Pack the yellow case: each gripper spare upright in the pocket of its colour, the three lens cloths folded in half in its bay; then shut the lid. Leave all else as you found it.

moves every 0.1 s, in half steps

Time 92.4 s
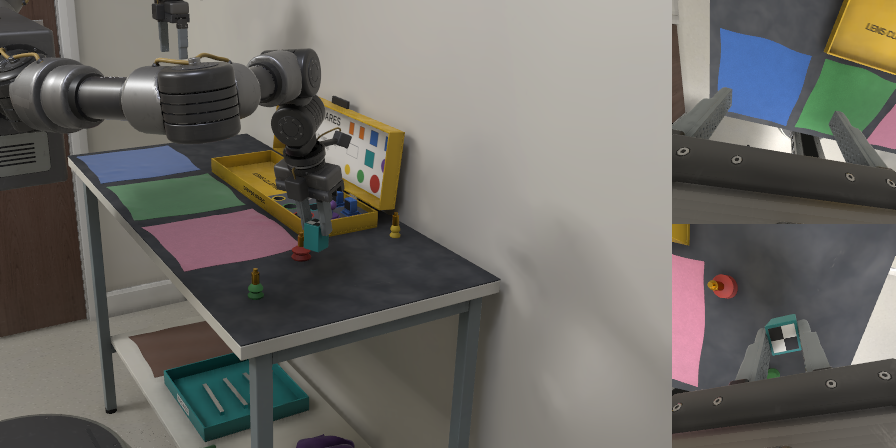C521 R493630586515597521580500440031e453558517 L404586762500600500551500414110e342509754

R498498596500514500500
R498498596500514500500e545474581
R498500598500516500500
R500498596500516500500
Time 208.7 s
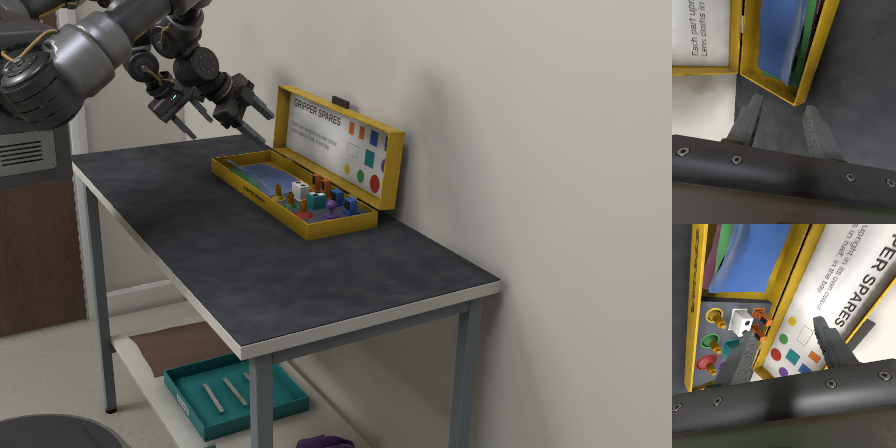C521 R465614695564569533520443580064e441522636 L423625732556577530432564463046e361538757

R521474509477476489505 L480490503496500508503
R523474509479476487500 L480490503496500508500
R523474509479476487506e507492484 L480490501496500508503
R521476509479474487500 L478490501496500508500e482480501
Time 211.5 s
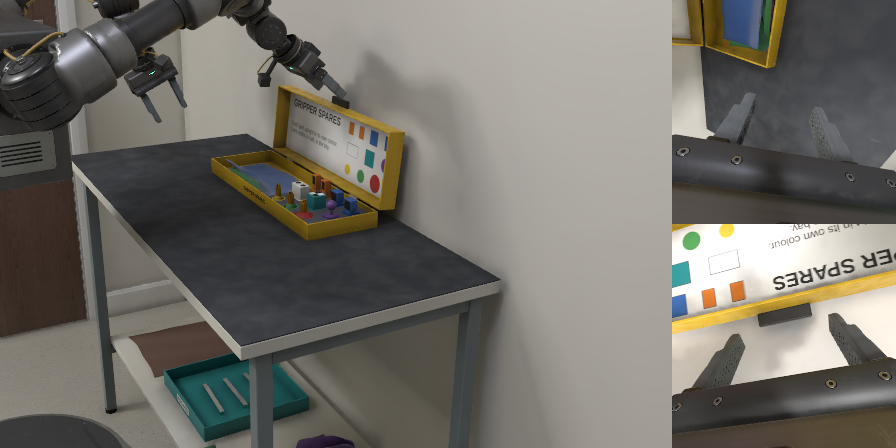C521 R501596713565567535452500588095e450529631 L406616734537591520419542459061e344527762

L518508495504518504500
L526510494504524506506
L531512492505530508500
L533514492505532508504
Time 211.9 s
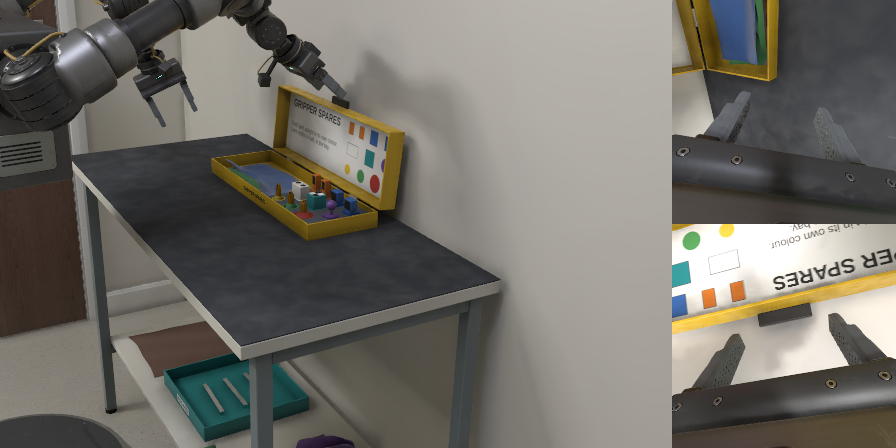C521 R501596713565567535452500588095e450529631 L410618733536592517412540472072e347530762

L535514492505534508500
L535514492505534508503
L535514492507534508500
L535514492507532508504e531504484
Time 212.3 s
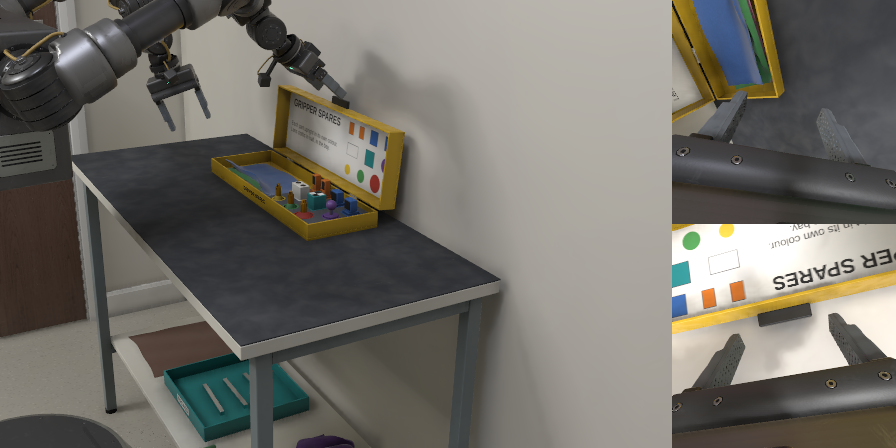C521 R501596713565567535452500588095e450529631 L417621732534593512406535496079e352533761

L535514492507532510500
L535512492505534508504
L533514492505534508500
L533514492505534508504
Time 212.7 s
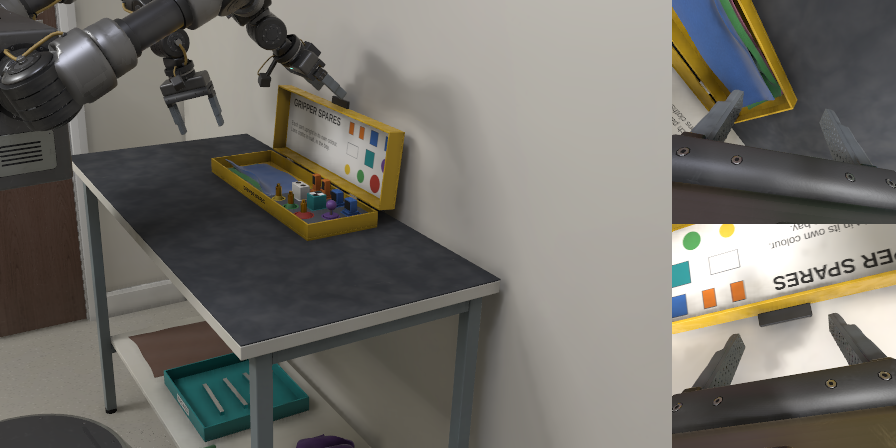C521 R501596713565567535452500588095e450529631 L425625730529595509406527523091e358534757

L535514492507532508500
L535514492507532508504
L535514492507534508500
L533514492505534508504
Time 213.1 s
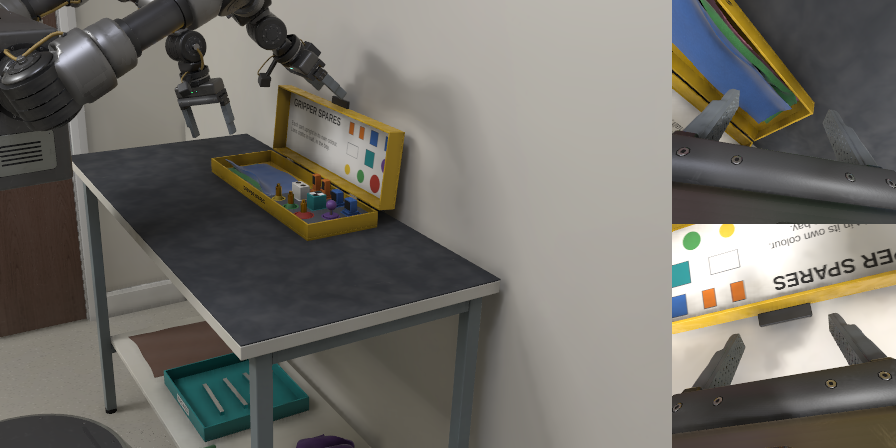C521 R501596713565567535452500588095e450529631 L432627728525597507413519545099e365536753

L533514492505534508500
L532514494505532508504
L535514492507532508500e536500462
L535514492507534508504
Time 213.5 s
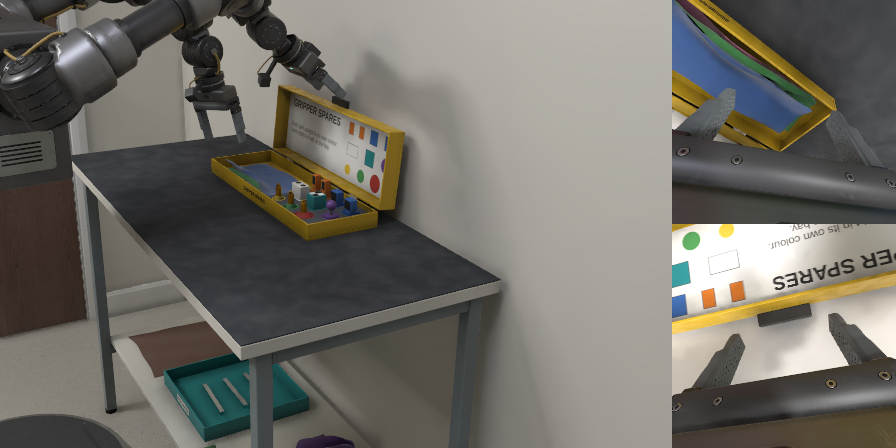C521 R501596713565567535452500588095e450529631 L439631727520598506425512565107e372537747

L533512492507534510500
L532512494505532510503
L532514494505532508500
L532516494506532506500
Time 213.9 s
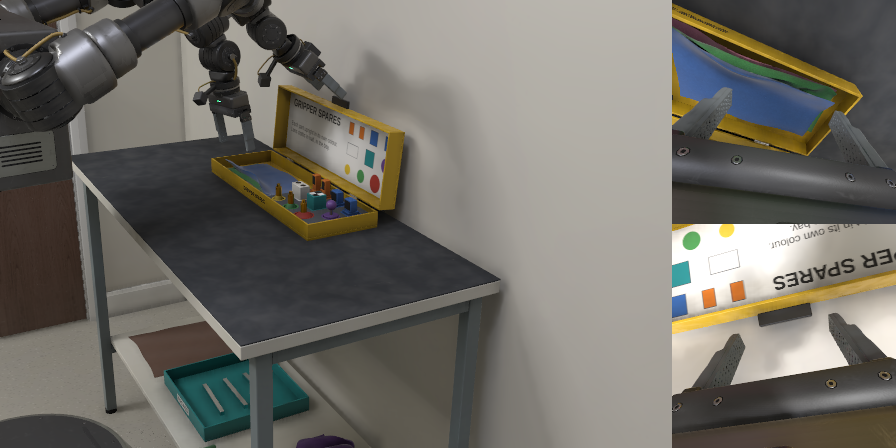C521 R501596713565567535452500588095e450529631 L446633725515599506442504581110e380539739

L530520496506526506500
L526524500504520506500
L520530503502512502500
L516532507
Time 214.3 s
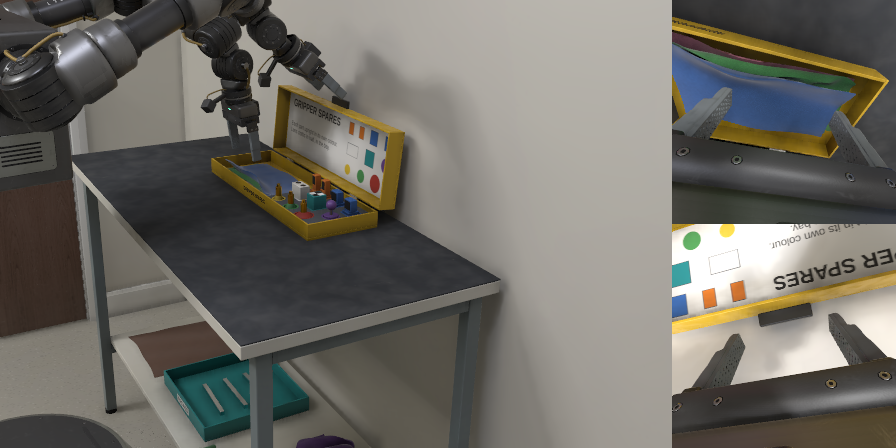C521 R501596712565567535452500588095e450529631 L451639725512599506452501588110e386543732

L512526507
L506518504
L502508500502500500500
hold
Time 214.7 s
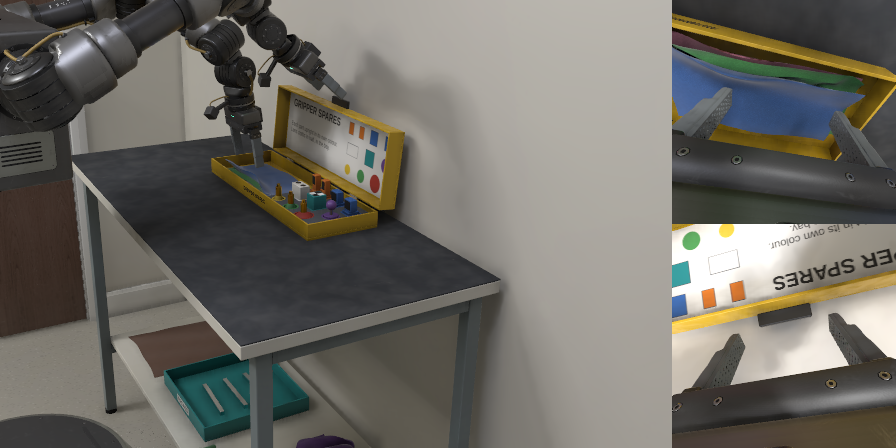C521 R501596713565567535452500588095e450529631 L452642726512599507453500588110e387546732

L500500500
hold
hold
L498504498
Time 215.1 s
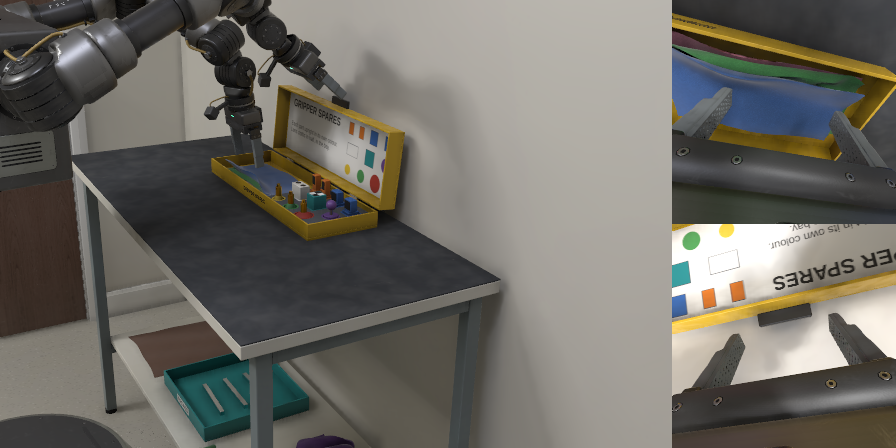C521 R501596713565567535452500588095e450529631 L452642726513599507453500588110e387546731

L496510498
L492516496
L490522495
L488522493
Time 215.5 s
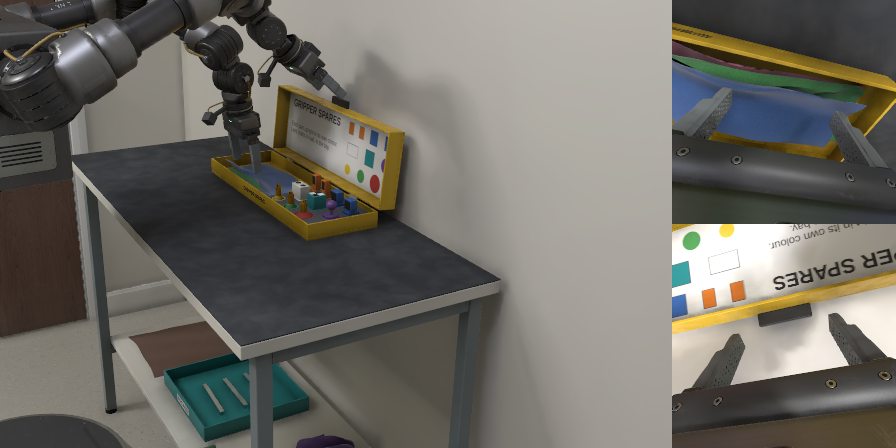C521 R501596713565567535452500588095e450529631 L450646725512599507452500588110e387548732

L490520495
L490516495
L490516493
L490516493
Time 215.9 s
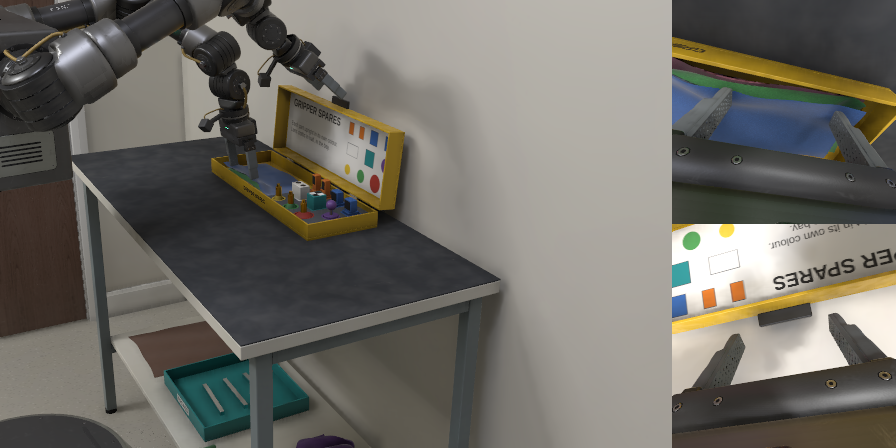C521 R501596713565567535452500588095e450529631 L449649724513599507453500588110e387550734

L490516495
L492512496
L494508498
L496506500500498502500
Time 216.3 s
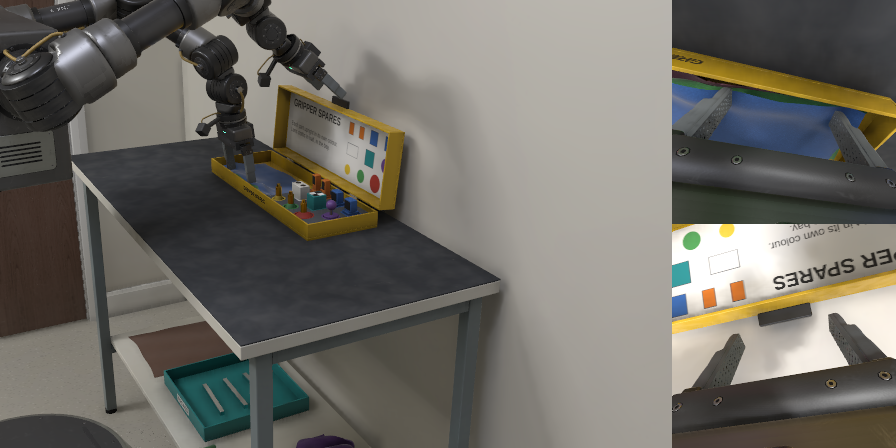C521 R501596713565567535452500588095e450529631 L447651723513599506453500588110e387551734

hold
L500502500500500500500
hold
R498498500 L500498500
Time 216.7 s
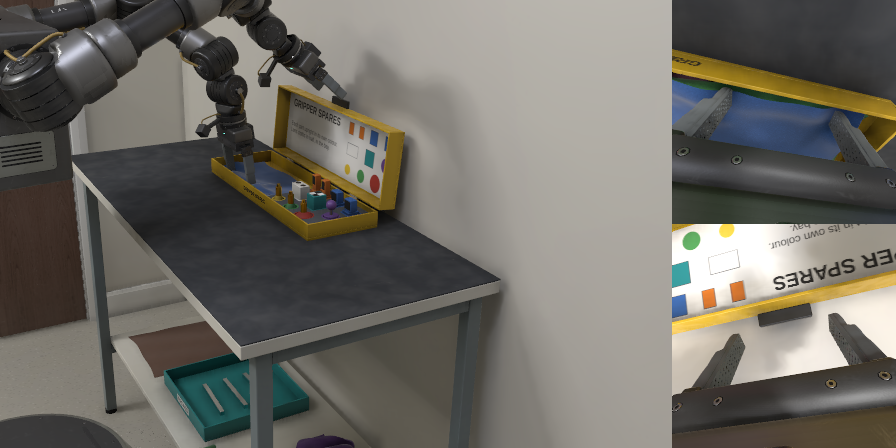C521 R501596713565567535452500588095e450529631 L447652723512599506452500588110e387552735

hold
hold
hold
hold
L498502500
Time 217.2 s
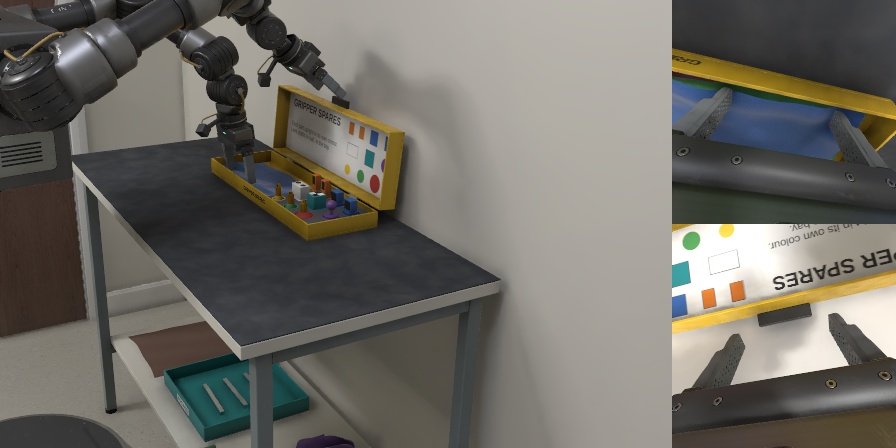C521 R501596713565567535452500588095e450529631 L447652724512599506452500588110e387552734

L498504500
L498504500
L498504500
hold
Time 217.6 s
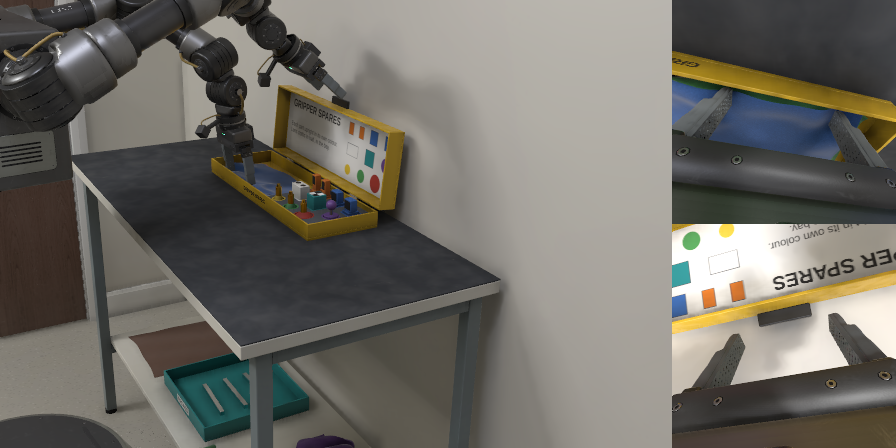C521 R501596713565567535452500588095e450529631 L447652723512599506452500588110e387552735

L500502500
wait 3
L500494500
L500488500
L498478500
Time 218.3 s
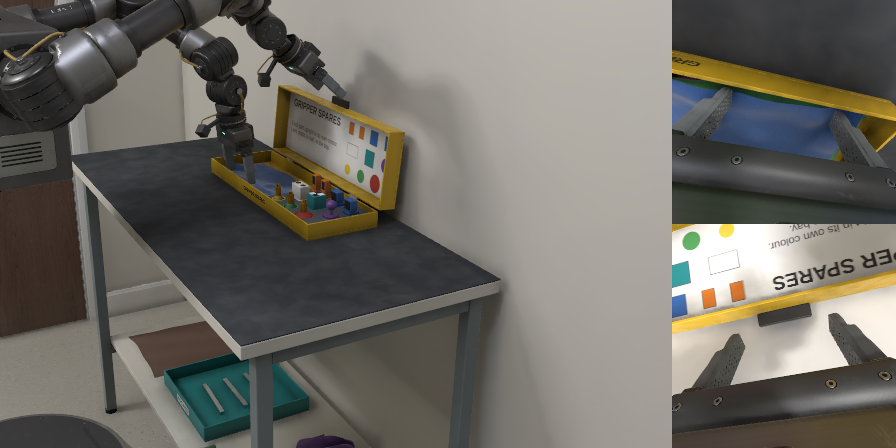C521 R501596713565567535452500588095e450529631 L447652724512599506452500588110e386552735

L498470498502500502500
L500462498
L498460498
L490458501
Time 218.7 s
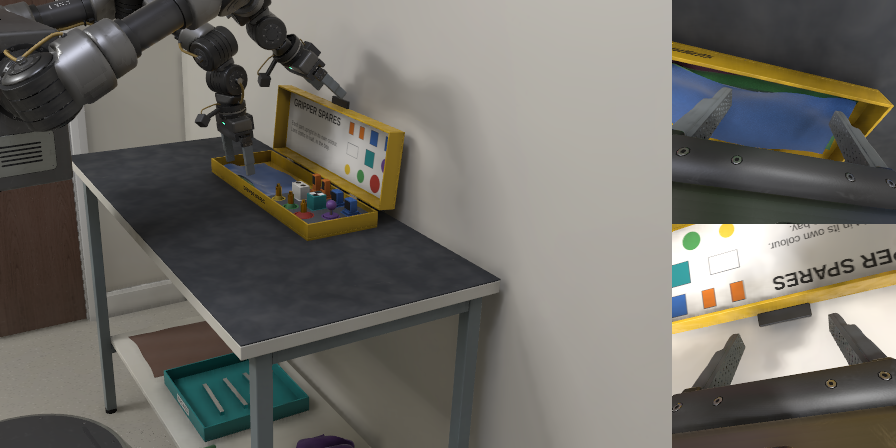C521 R501596713565567535452500588095e450529631 L447645723512599507452499588110e386547734

L480460505500500498500
L463460510500500496500
L447460515502500496500
L433458518502500496500
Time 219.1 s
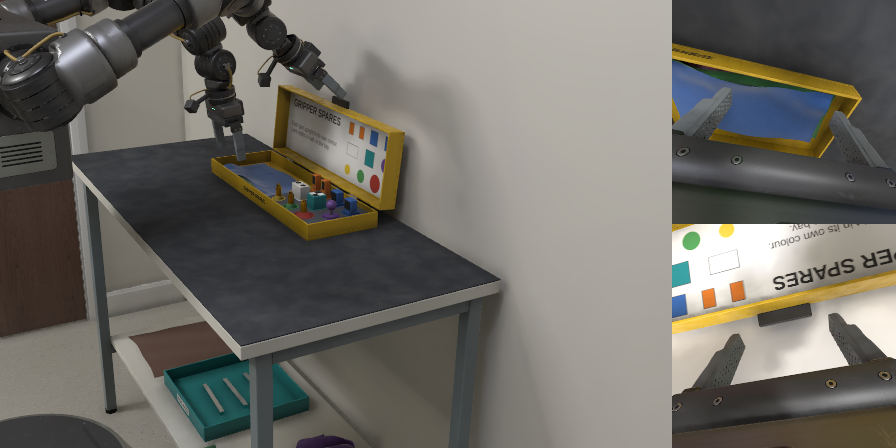C521 R501596713565567535452500588095e450529631 L440636725514599508452500588110e379539740

L425460519502500494500
L423460519502500494500
L421460519504500496500
L423458521504500496500
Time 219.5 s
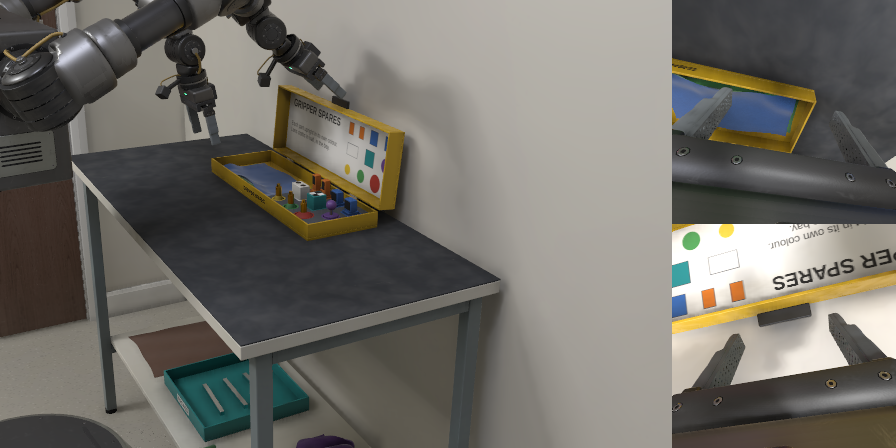C521 R501596713565567535452500588095e450529631 L424628729518598510452499588110e366531750

L423458521502500496500
L427462520502500494500
L433468516e434468524
L451476513502500498500
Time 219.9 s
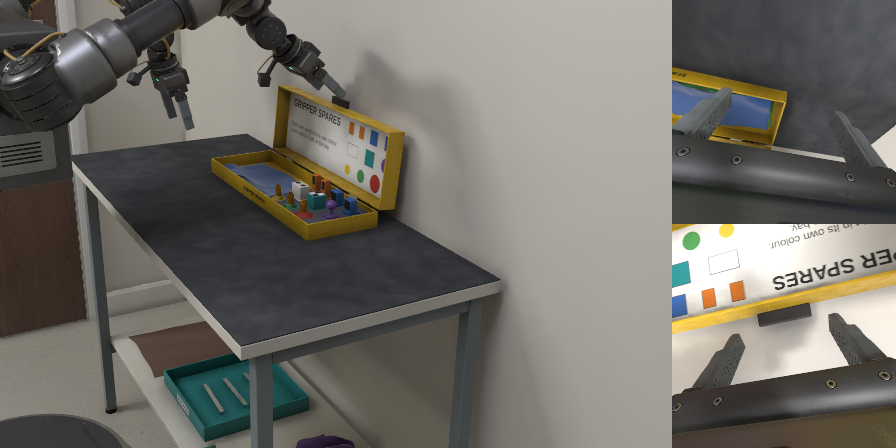C521 R501596713565567535452500588095e450529631 L409621733522597512452500588110e351525757

L469484508
L486492503
L494498502500500500500
hold
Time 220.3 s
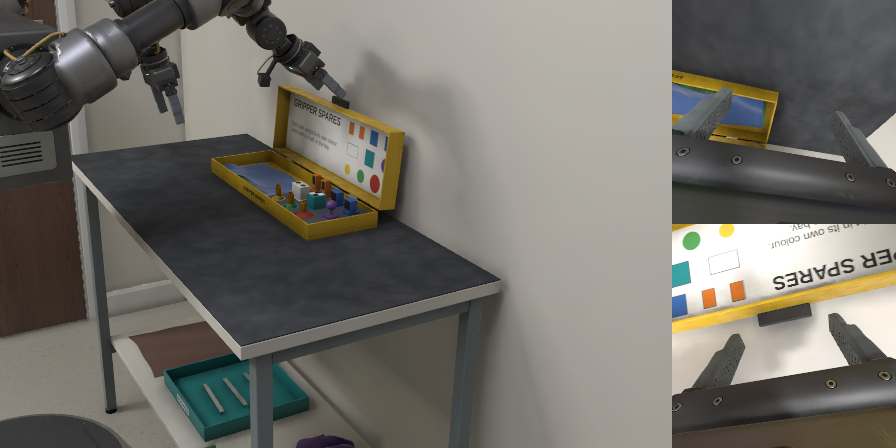C521 R501596713565567535452500588095e450529631 L405618734522597513452499588110e346523758

L500500500
hold
R502502500500500500495
R506506502
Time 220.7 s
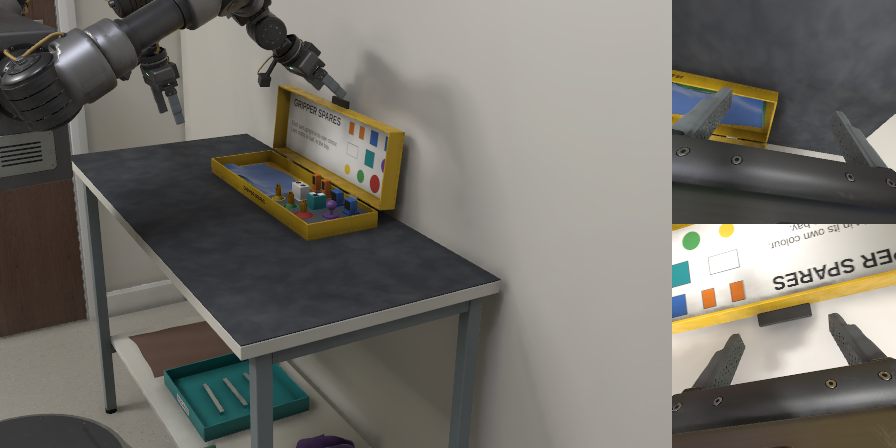C521 R501596713565567535452500588095e450529631 L405618734522597513452499588110e346523758

R512512507500500500492
R517518511
R521522513500500500497
R523522511e511534509
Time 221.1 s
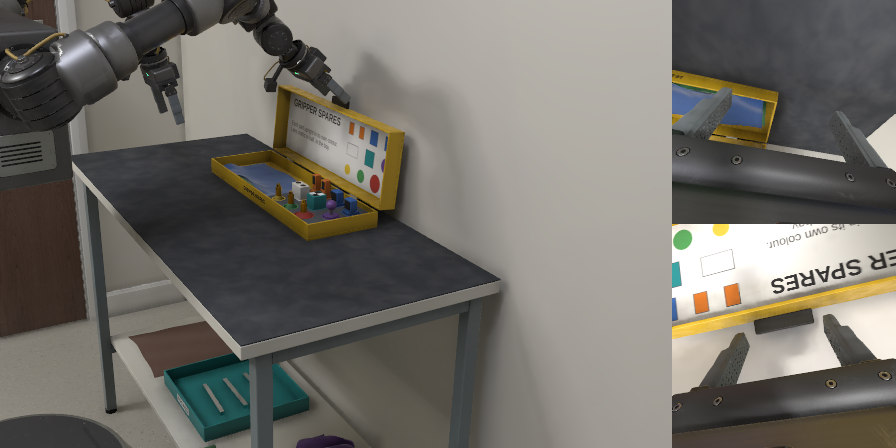C521 R504600715565567535452500588084e450533633 L405618734522597513452499588110e346523758

R519520509e514534507
R516514507e508526504
R510508505
hold
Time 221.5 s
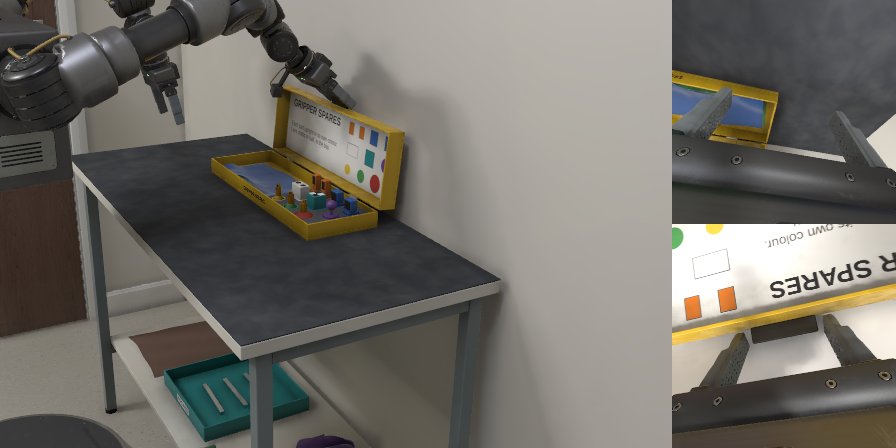C521 R508603716565567535452500588084e452538634 L405618734522597513452499588110e347523758

hold
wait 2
R500500500500500500495
hold
hold
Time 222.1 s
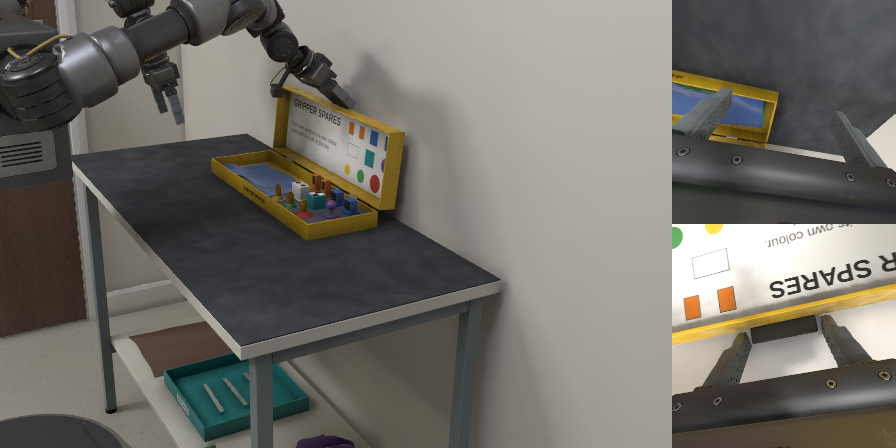C521 R507603716565567535452500588079e452538634 L405618734522597513452499588110e346523758

R500500500500500500495
hold
R500500498500500500495
hold
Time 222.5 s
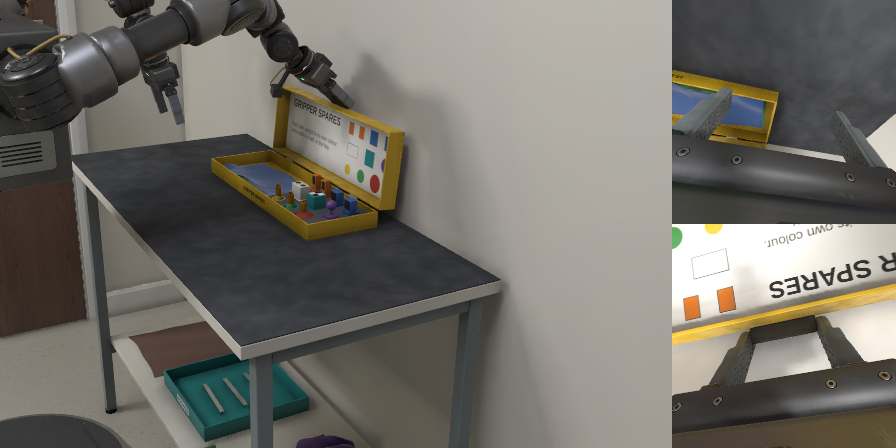C521 R507603717565567535452500588070e452538634 L405618734522597513452499588110e346523758

R500500498500500500495
hold
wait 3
R494498496
R488496493
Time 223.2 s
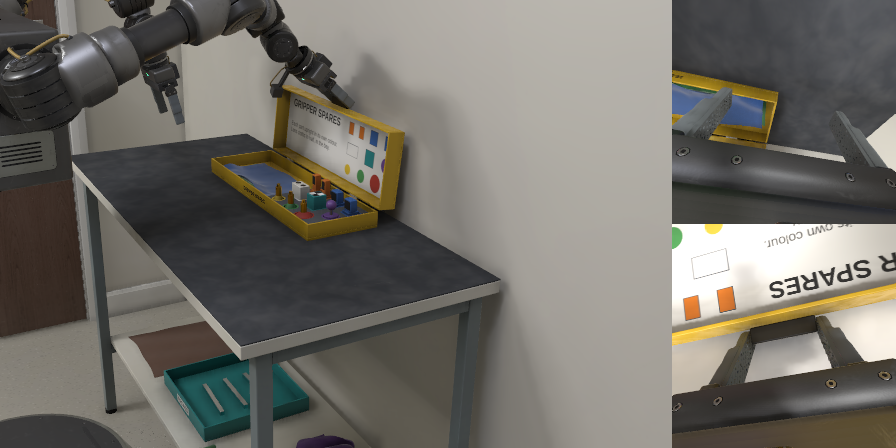C521 R507603716566567536452500588070e452538634 L405618734522597513452499588110e346523758

R481494489
R475492484
R471494482500500502500
R471494482
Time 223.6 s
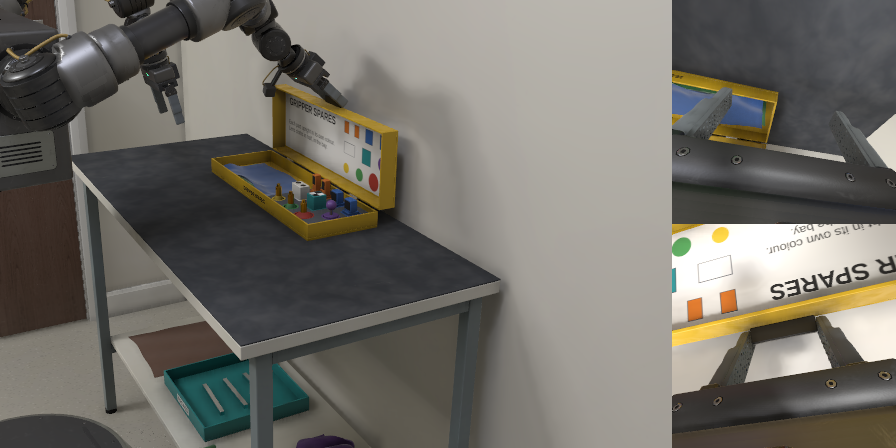C521 R503602714565567536452500588070e453535631 L405618734522597513452499588110e346523758

R471496482
R473496484
R477498487498502504500
R483498491
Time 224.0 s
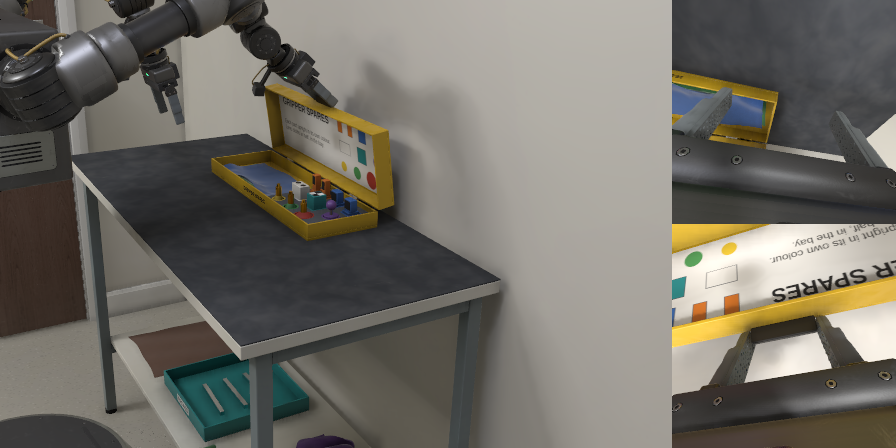C521 R497601711565567535452500588070e453533629 L405618734522597513452499588110e346523758

hold
R496498498
R498498498
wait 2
R492498494
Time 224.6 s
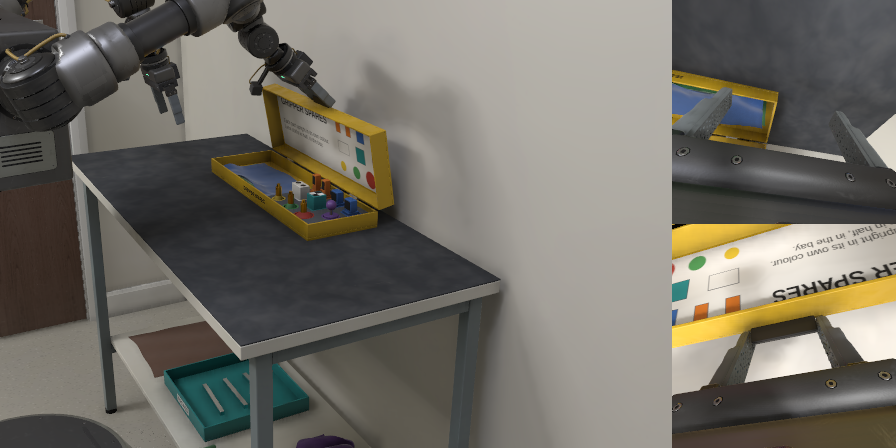C521 R496601710565568535452500588070e453532629 L405618734522597513452499588110e346523758

R485498489
R471500482
R461502478
R453504475500502502500
